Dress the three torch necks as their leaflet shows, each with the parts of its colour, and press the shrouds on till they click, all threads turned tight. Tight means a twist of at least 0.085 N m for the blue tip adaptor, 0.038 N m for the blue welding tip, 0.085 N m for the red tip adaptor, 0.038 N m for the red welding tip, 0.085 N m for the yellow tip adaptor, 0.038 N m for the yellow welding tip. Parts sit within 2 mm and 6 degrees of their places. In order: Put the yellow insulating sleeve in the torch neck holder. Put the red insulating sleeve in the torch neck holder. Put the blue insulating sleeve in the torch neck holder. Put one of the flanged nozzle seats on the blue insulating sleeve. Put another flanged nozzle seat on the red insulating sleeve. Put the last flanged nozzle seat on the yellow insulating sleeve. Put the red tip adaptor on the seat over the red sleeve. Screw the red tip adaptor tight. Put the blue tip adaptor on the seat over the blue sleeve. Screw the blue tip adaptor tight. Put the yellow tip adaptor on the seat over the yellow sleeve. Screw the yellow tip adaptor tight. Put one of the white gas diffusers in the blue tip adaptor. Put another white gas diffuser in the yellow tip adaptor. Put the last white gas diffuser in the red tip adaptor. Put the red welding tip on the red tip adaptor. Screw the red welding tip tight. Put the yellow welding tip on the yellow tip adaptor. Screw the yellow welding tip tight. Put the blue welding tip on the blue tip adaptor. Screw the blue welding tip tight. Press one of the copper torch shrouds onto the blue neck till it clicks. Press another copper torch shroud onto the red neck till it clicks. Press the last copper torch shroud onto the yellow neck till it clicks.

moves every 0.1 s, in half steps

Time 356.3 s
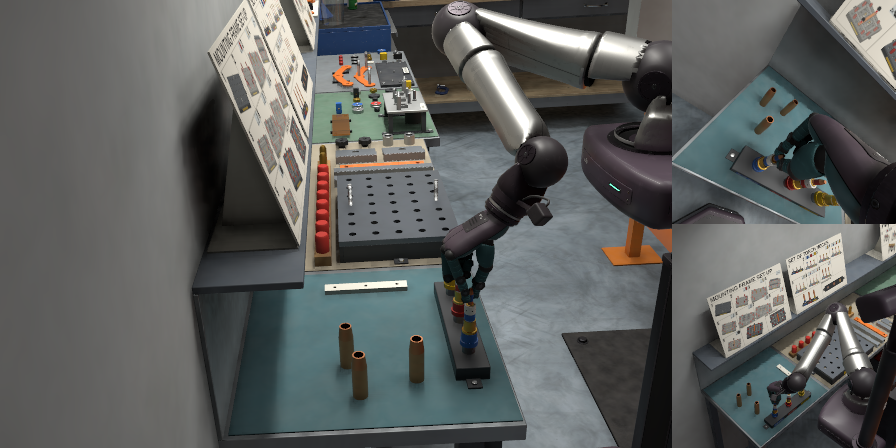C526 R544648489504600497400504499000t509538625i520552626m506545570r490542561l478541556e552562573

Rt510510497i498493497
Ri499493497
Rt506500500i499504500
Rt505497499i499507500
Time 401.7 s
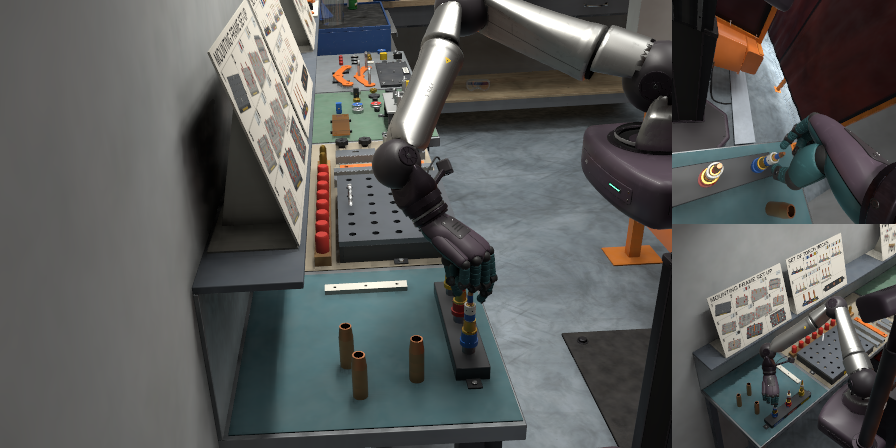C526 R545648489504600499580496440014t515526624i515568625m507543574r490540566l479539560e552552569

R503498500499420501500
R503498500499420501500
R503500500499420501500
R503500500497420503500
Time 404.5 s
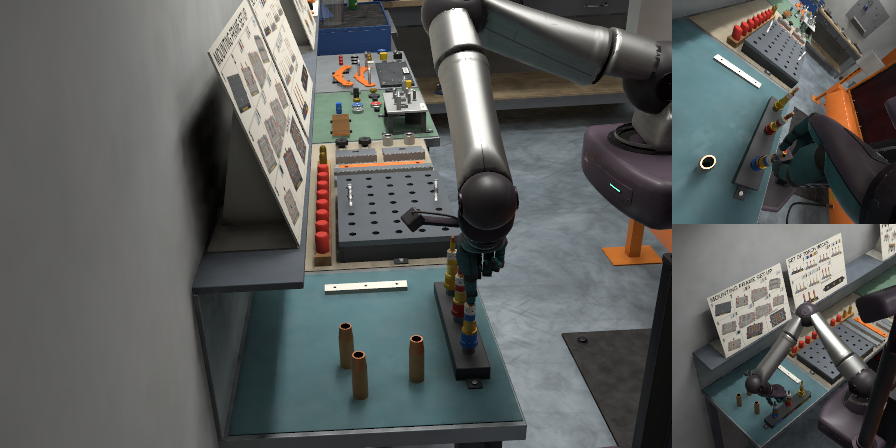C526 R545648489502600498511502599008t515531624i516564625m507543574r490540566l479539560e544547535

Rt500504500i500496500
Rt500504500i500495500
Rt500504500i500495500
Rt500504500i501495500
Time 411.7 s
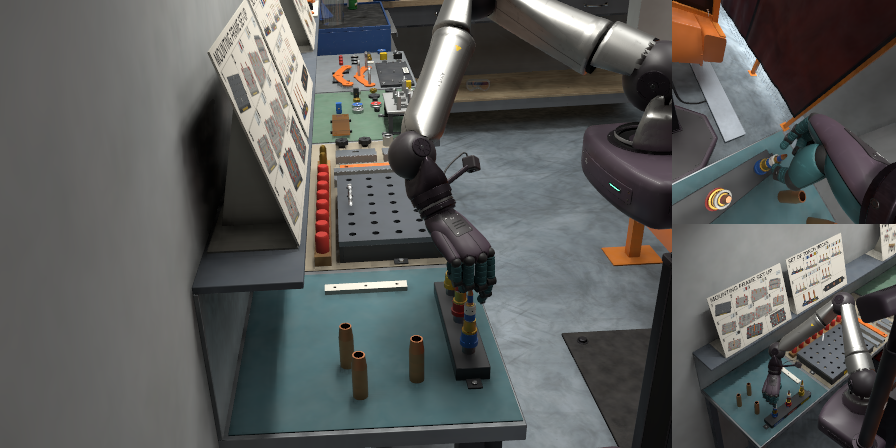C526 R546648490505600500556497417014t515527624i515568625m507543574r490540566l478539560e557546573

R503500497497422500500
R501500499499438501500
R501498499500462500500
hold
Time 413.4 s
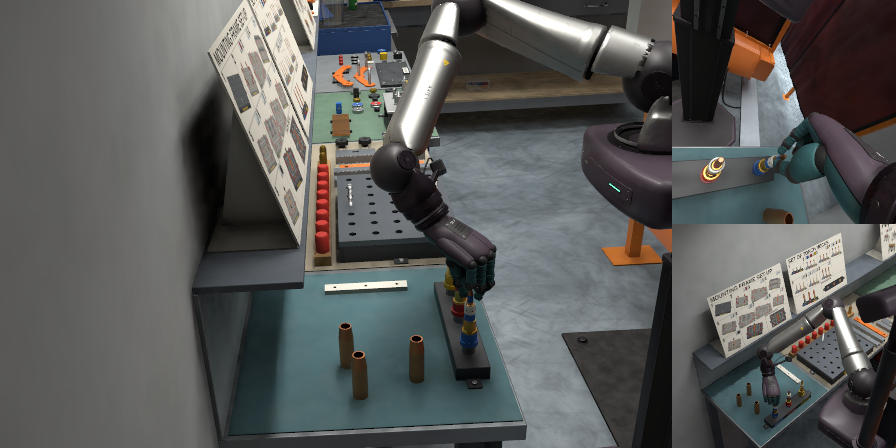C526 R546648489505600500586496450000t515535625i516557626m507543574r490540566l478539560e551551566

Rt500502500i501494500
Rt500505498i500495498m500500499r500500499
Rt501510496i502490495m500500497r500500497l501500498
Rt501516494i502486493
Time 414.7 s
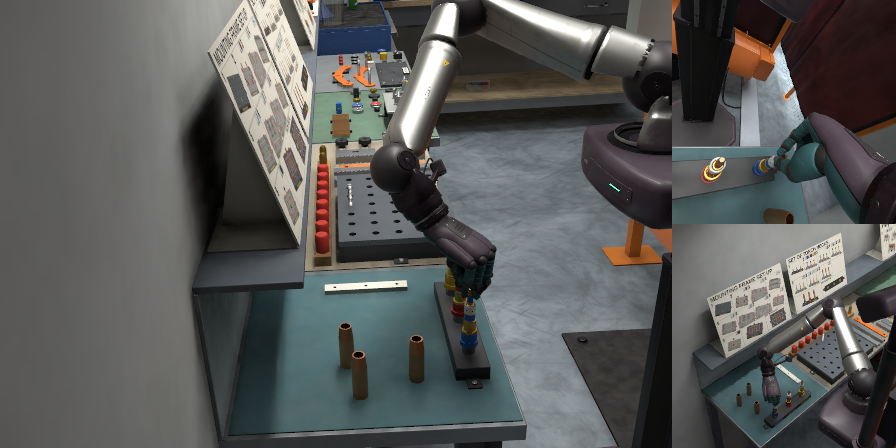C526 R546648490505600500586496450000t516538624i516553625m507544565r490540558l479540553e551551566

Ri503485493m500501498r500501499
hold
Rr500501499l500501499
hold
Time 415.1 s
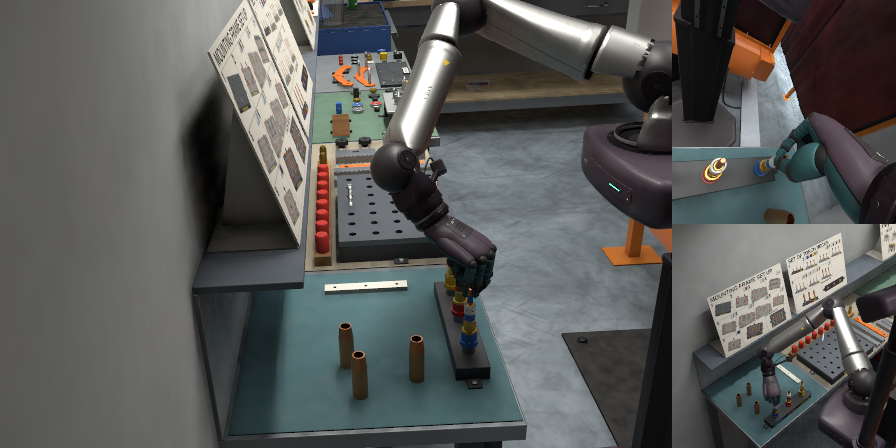C526 R546648490505600500586496450000t516540623i518549623m507545563r490541557l478541551e552551566

R501498499
Rr500502499
hold
Rt499497501i499503503m499499511r500498510l501498509
hold
Ri499501502
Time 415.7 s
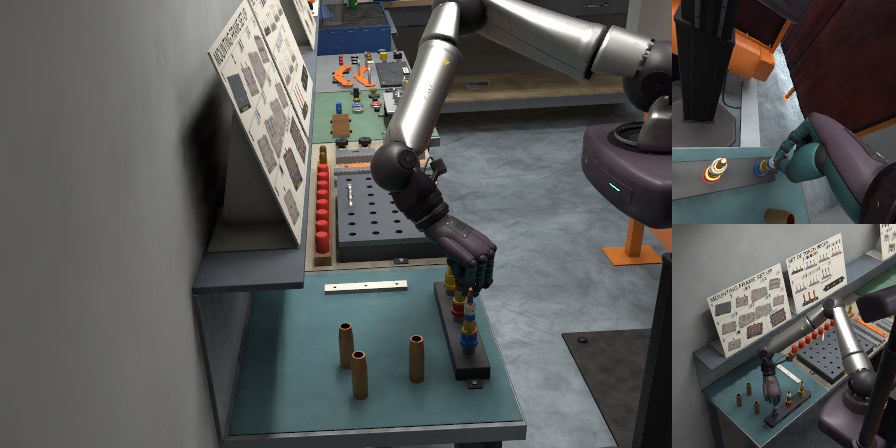C526 R546648490505600500586496450000t516538624i517550625m506543568r490541560l479540555e552551567

R501500499499506501500t500508498i500497498m500500502r500500502l500500501
R501498501501514501500t501515495i502490495m500500497r500500498l500500497
R501498501501522501500t502520493i503486493r500500497
R501498499500526500500i502488494m500500497r500500497
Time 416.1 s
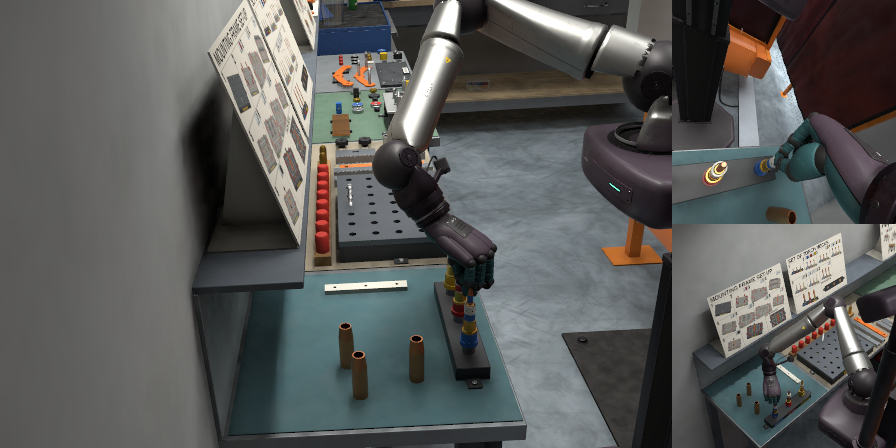C526 R546648490505600500584496446000t516539624i518547624m506544572r490540564l479539558e553550568

R503498500500528500500t502521493i503486494m501500497r500500497l501501498
R503498500500528500500m501500497r500500497l501501498
R504498502501528499500m500500497r500500497l501501498
R503500500501528499500t503522492i503485493m500500497r500500497l500500498
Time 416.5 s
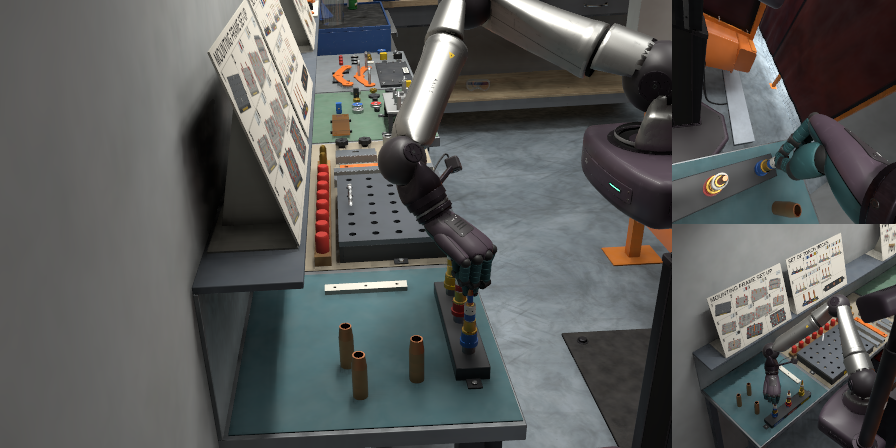C526 R546648490505600500573496432000t514539625i517547624m507544568r490540560l479540555e555548571

R503500500500528500500m500500497l500500498
R504500499500528500500m500500497r500501497l500500498
R503498500500528500500l500501498
R503498500501528499500m500501498
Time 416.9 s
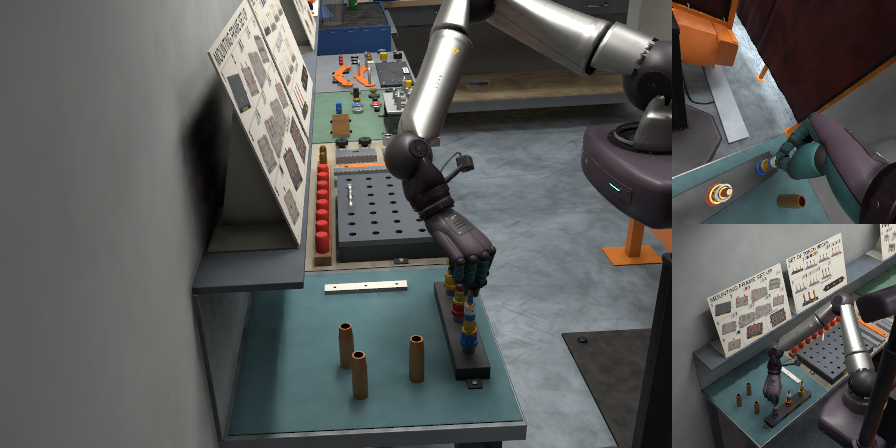C526 R546648490505600500561496421000t513540625i517548625m506544564r490541557l479541552e557547574

R503498500501528499500r499501499
R503498500500528500500l500501499
R504498499500528500500r499502499
R503500500500528500500
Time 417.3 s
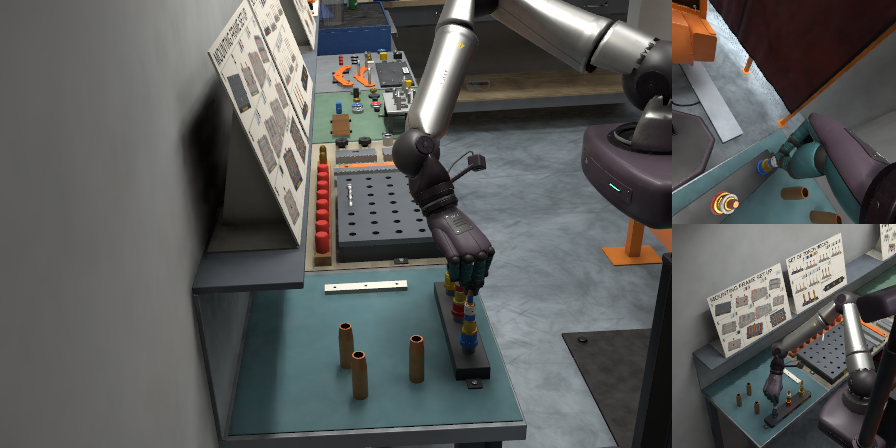C526 R547648491506600499548496412000t512541624i517546624m506545563r490542556l478542551e560545576

R503500500501528499500t505520493
R501498499500494500500
R501498499
hold
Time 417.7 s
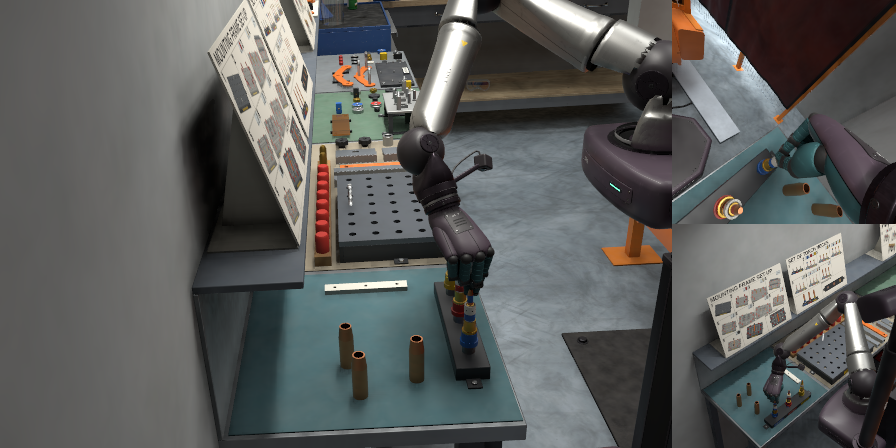C526 R547648491506600499544497410000t510541624i517546624m507545563r490543556l478542551e560544576

hold
hold
R503498500500500500500t507519493i503487494
Rt506509497i501497498m500500503r500499502l500499501
Rt505494499i498512501m500498507r500498506l501499504
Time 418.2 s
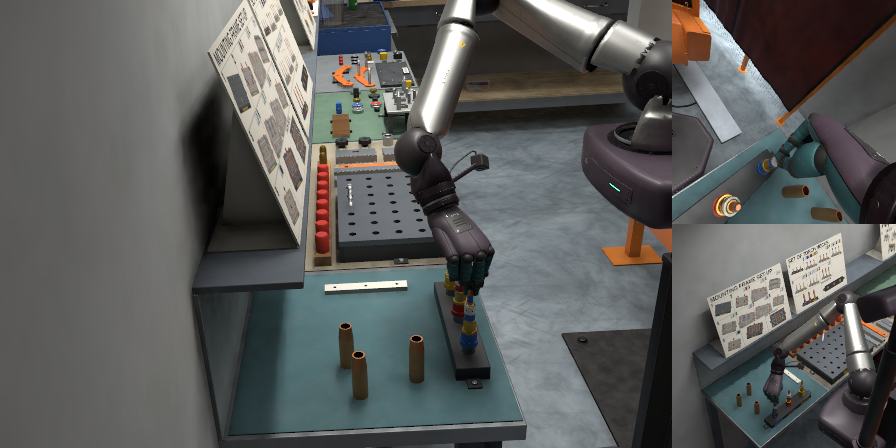C526 R547647491506600499546496411000t510541624i517547624m507545564r490542556l478542551e560544576

Rt505485500i498520501m500499507l501498508
Ri498517501m500500506l501498507
Ri499513501m500500502r500500502
Ri499505500m500500502r500500502
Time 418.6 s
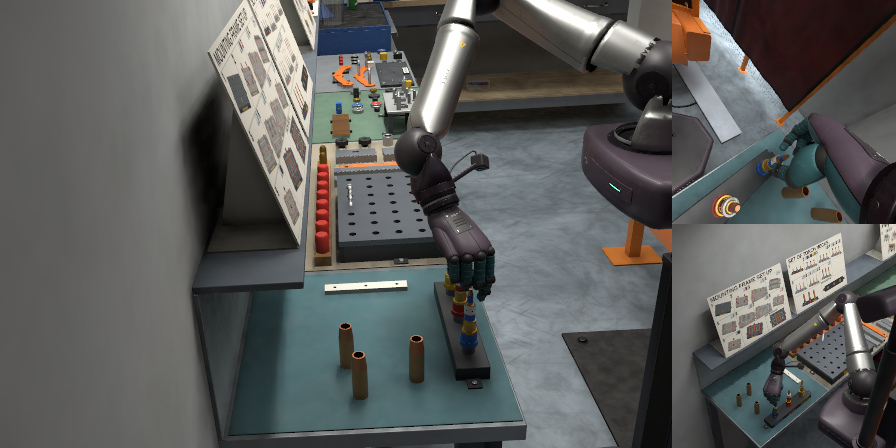C526 R547647490506600499546496411013t515527624i515566625m507544571r490541562l479539559e560544576

Rt500499500m500500502
Rr500500502l500500501
Rm500500502r500500502
Rr500500502
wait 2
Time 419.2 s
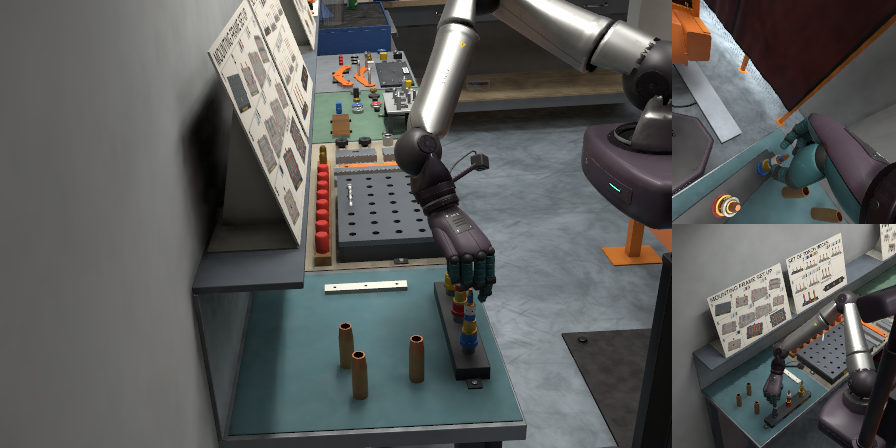C526 R547647491506600499546496411015t515526624i515568625m507543574r490540566l478539560e560544576

R501500499500492500500i500499500
R500500497499470501500
R499500496499446501500
R499500496497428503500
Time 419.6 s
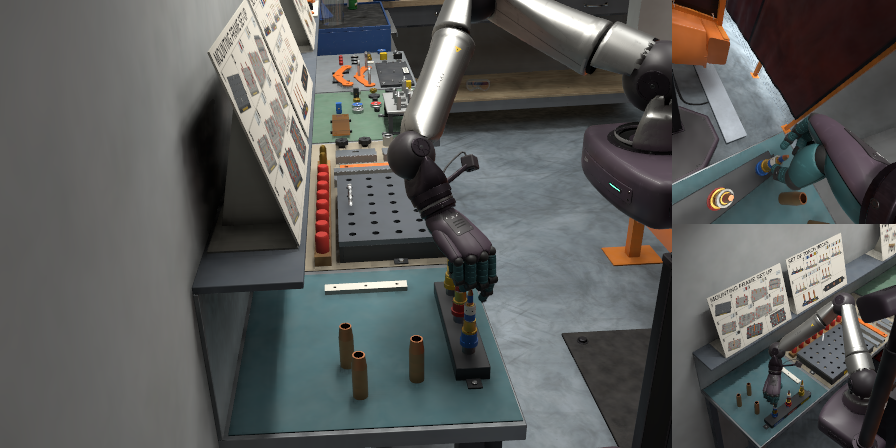C526 R546648490506600500562496422015t515526624i515567625m507543574r490540566l478539560e558547575

R500498497497422503500
R502498496497420503500
R503498497499420501500
R503500497499420501500
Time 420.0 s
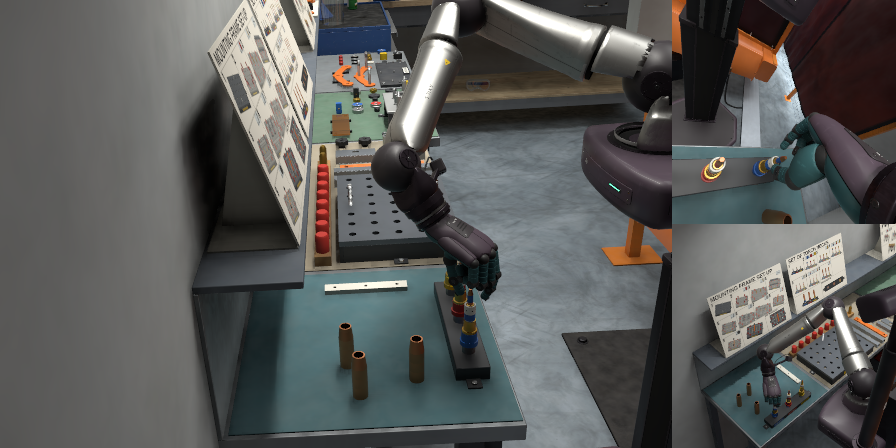C526 R546647490504600500590496458015t515526624i515567625m507543574r490540566l478539560e551551567

R501500499499420501500
R501500499499428501500
R501498499499450501500
hold
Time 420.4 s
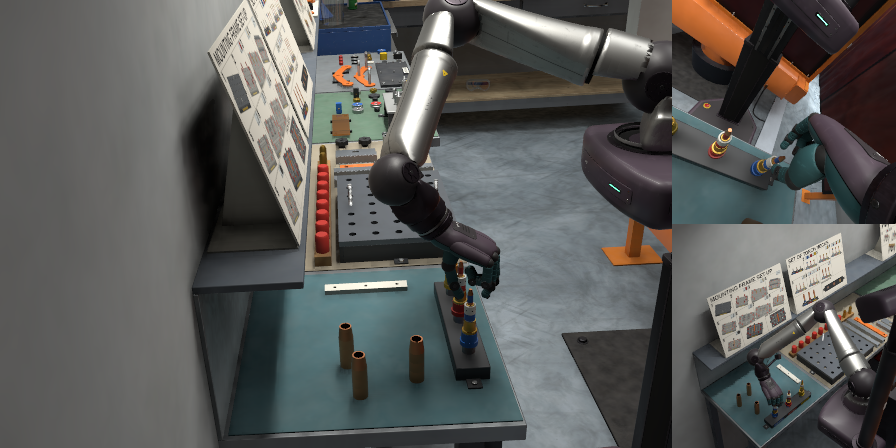C526 R546648489503600500600497494015t515526624i515567625m507543574r490540566l478539560e547553557

R500498500
hold
hold
R501500501
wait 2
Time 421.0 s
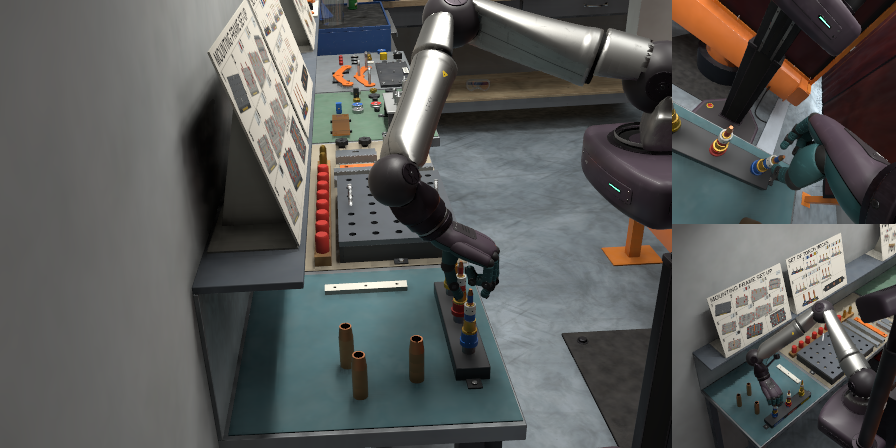C526 R546648489503600500600497496015t515526624i515567625m507543574r490540566l478539560e546553556

Rt500505500i500496500
hold
Rt500505500i500496500
Rt500504500i500496500
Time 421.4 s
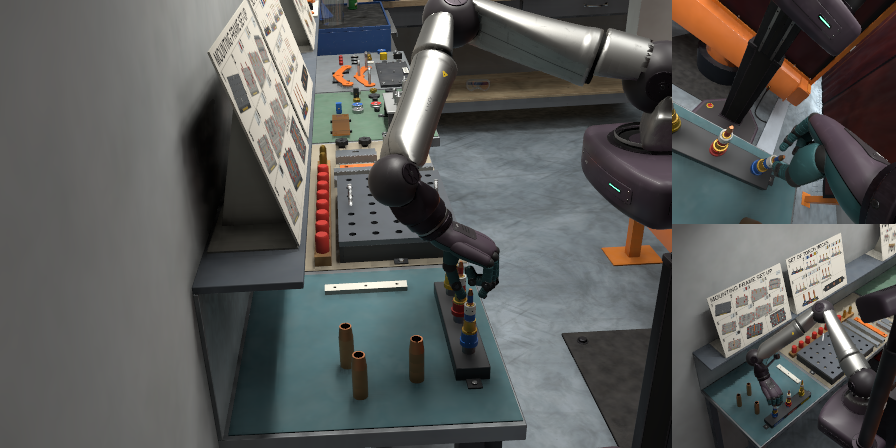C526 R546648489503600500600497495008t515531624i515563625m507543574r490540566l478539560e546553556

Rt500504500i500496500
Rt500504500i500496500
Rt500505500i501495500
Rt500499500i501495500
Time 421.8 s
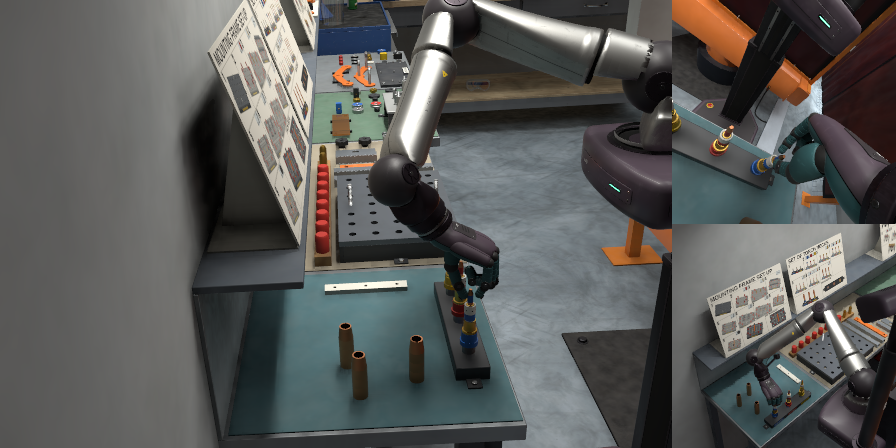C526 R546648489503600500600497495003t515534625i516559625m507543574r490540566l478539560e546553556

Rt500499500i501495500
Ri500495500
Ri500495500
Rt500504499i500497499
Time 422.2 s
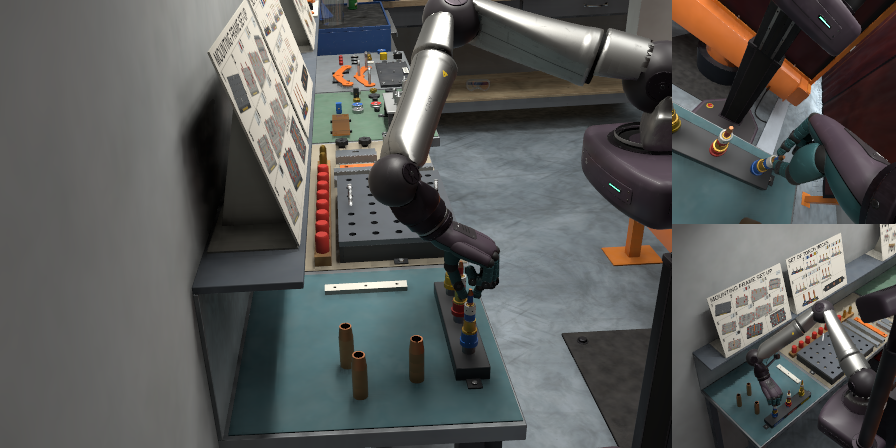C526 R546648489503600500600497496001t515532625i516554626m507543574r490540566l478539560e546553556

Rt501515495i502488494m500500498r500500498l500500498
Rt502520493i503483492m500500497r500500497l501500497
Rm500500497
Rt502519494m500500497r500500497l501501497
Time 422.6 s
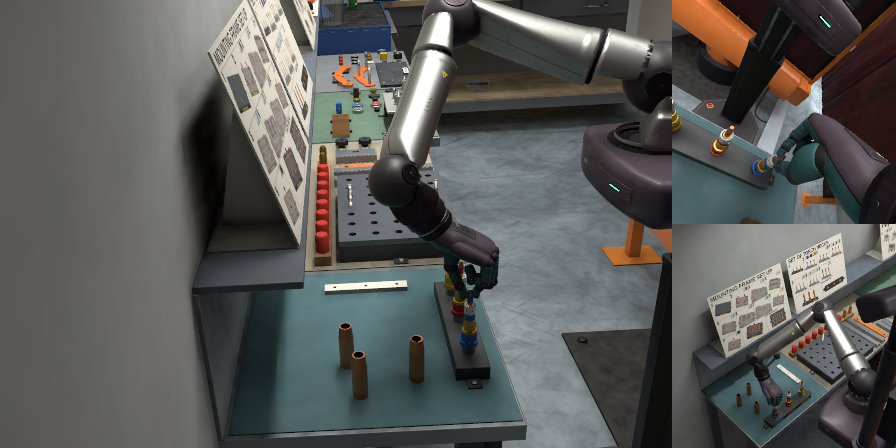C526 R546648489503600501600497495000t515535624i516553625m507543572r490540563l479539557e546553556

Rt501516496i502486495m500500497r500500497
Rm500500497l500500498
Rt502518494i503484493m500500497r500501497l500500498
Rt502521492i504480491m500500497l500500498
Rt503524490i505477489m500500497r500501497l500501498
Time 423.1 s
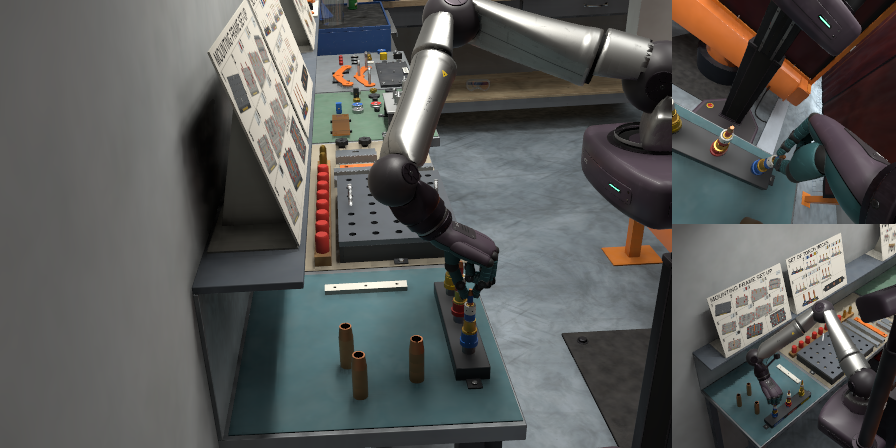C526 R546648489503600500600497495000t515536625i516553626m507544567r490541559l479540554e546553556

R501498501t503527488i505475487m500500497l500501498
Rt504529486i506472485r500501498l500501498
Rt504531485i506470483m500501498l500501498
R503498500r500501499
Rt504530486r500501499
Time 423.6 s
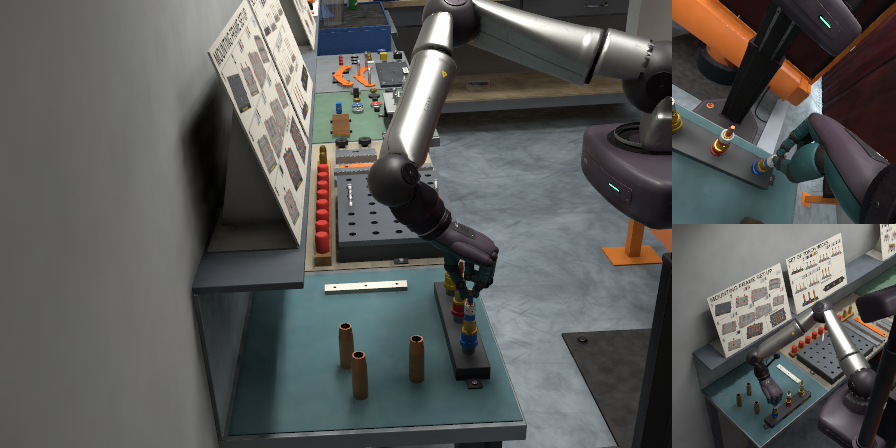C526 R545648490503600500600497495000t515537624i517552625m507545563r490543556l478542551e546553556

Rt503527488i505473486m500501499
Rt504530486i506471484
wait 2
R503498500500502500500
R503498500500510500500
R501498501500520500500
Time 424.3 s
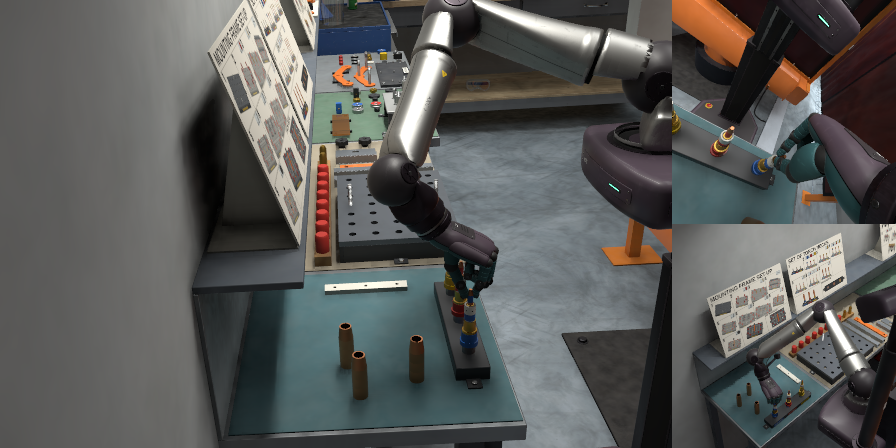C526 R545648490504600501600497493000t515537624i516553625m507545563r490543556l478542551e547553557

R501498501501526499500
R501498501501528499500t504529486
R503498500501528499500t504522491i504479490
R501498501500528500500t503514495i502486494m500500499
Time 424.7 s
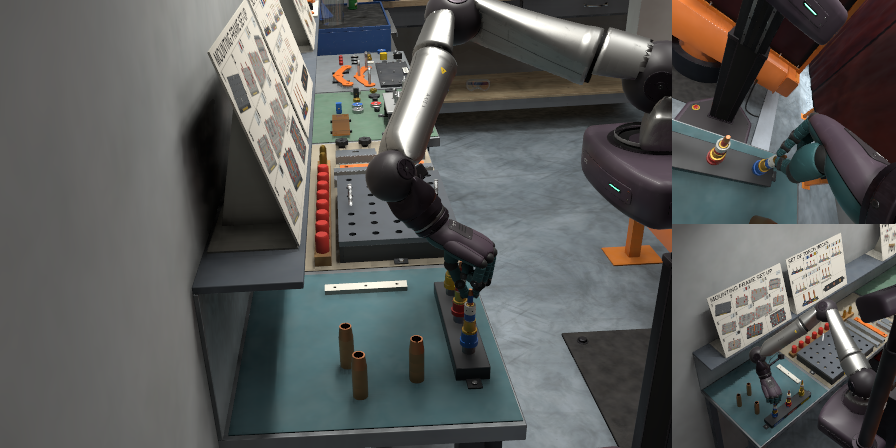C526 R545648490504600501597496477000t514537624i517552625m507545563r490543556l478542551e548553560

R501498501500528500500
R501498501500528500500
R501498501500528500500t504515495i503485494
R501498501500528500500t503514495i502486494m500500501
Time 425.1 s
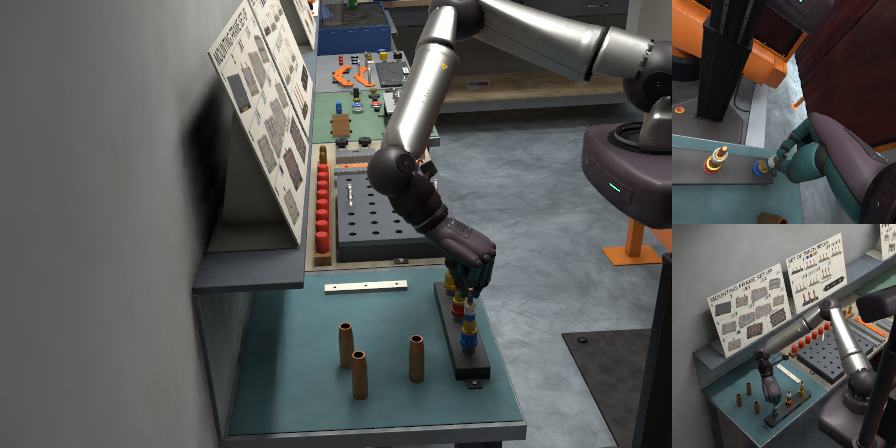C526 R546648490505600500593496463000t514537624i516552625m507545562r490543556l478542551e550552564

R501498501500528500500
R501498501501528499500i503486494
R501498499501528499500t501515495i503484493
R501498499501528501500t500517493i503483492
